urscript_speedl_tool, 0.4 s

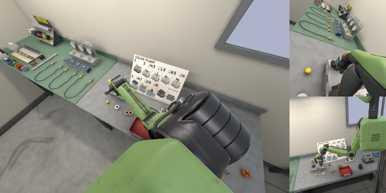R -217 645 451, 0 100 0, -58 0 81, 54, tips 15 13 124, 23 81 125, 6 81 125, -10 40 66. Head -43 58. Camera 1658, 0 84 53, 100 0 0

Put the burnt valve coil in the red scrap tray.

speedl(in_tool([-0.101, 0.018, -0.073, 0.00, 0.00, 0.34]), a=5)
rq_move(112)
set_thumb([0.000, 0.000, 0.000])
set_index([0.000, 0.000, 0.000])
set_middle([0.000, 0.000, 0.000])
set_ring([0.000, 0.000, 0.000])
set_head([0.00, 0.00])
